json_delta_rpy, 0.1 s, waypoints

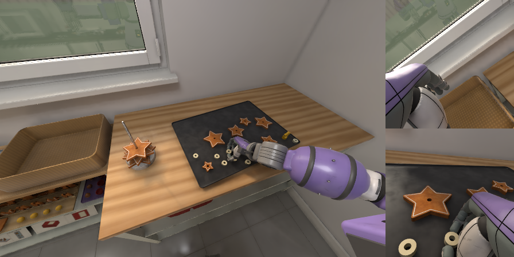R 442 -210 0, 11 39 -91, 96 -27 0, 13, tips 18 27 106, 17 65 108, 7 44 75, -10 40 66. L 440 447 345, 0 -1 -100, -99 -17 0, 96, tips 15 12 123, 21 -106 124, 4 -106 125, -13 -107 122. Base. Camera 141 -10 507, 68 -9 -73, -13 -99 0

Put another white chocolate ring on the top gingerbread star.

{"right": {"position": {"x": 0.2, "y": -0.1, "z": -1.4}, "rotation": {"roll": -0.2, "pitch": 0.0, "yaw": 0.3}, "grip": 0.07, "thumb": {"thumb_x": -0.1, "thumb_y": 3.8, "thumb_z": 0.4}, "index": {"index_x": 0.8, "index_y": -6.5, "index_z": 0.3}, "middle": {"middle_x": 0.0, "middle_y": 0.1, "middle_z": -0.5}, "ring": {"ring_x": 0.0, "ring_y": 0.2, "ring_z": -1.1}}, "left": {"position": {"x": 0.1, "y": 0.1, "z": -0.2}}, "base": {"forward": -0.3, "left": -0.1, "turn_left": 0.0}}
